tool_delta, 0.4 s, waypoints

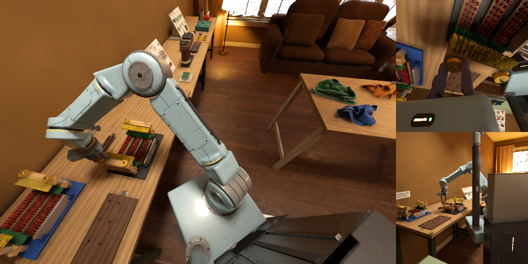R -409 523 247, 0 100 0, 91 0 42, 27. Camera 1464, 0 81 59, 100 0 0

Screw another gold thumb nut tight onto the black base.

R492496500500500575474
